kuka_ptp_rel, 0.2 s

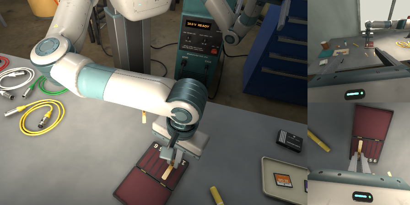R joints 76 38 -73 74 -103 95 103, 719 -315 31, 0 -1 -100, -93 -37 0, 11. L joints 35 21 2 134 -107 90 2, 567 124 278, 52 -80 -30, -82 -56 8, 128. Torso joints 653. Camera 889 -505 565, -55 38 -75, 56 83 1

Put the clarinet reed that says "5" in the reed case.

R: PTP_REL {A1 -0.36, A2 -0.25, A3 0.16, A4 -0.76, A5 -0.08, A6 -0.70, A7 -0.03}
R: GRIP(9.9)
